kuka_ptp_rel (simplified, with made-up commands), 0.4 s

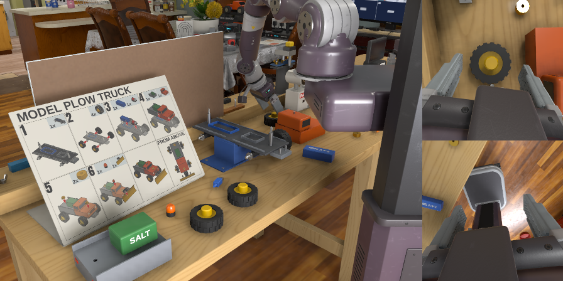R joints -13 11 24 126 0 19 13, 326 -127 1019, 0 0 -100, 0 -100 0, 94. L joints 19 77 -9 89 66 36 -140, 548 236 860, 27 -47 -84, -87 -50 -1, 92. Torso joints 797. Base. Camera -801 406 1329, 91 4 -40, 4 -100 -2

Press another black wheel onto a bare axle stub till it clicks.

R: PTP_REL {A1 -0.02, A2 -0.05, A3 0.02, A4 0.07, A5 -0.02, A6 -0.05, A7 0.04}
L: PTP_REL {A1 -1.68, A2 5.75, A3 0.62, A4 -5.96, A5 1.80, A6 -0.75, A7 -0.29}
